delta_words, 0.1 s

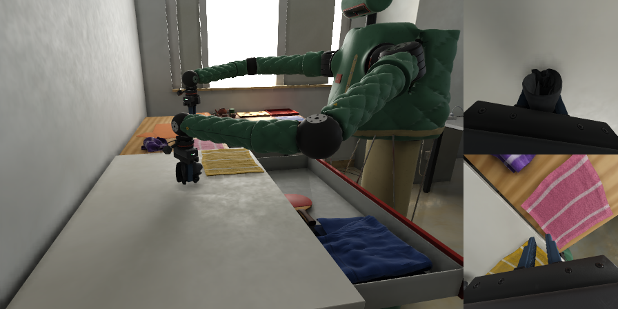R -221 292 1535, 0 100 0, 32 0 95, 20. L -180 423 1001, 0 100 0, -62 0 78, 28. Base. Camera 1285, -1 32 95, 100 2 0

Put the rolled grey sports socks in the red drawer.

R right 1 up 26 L up 26 close 1 B500500500
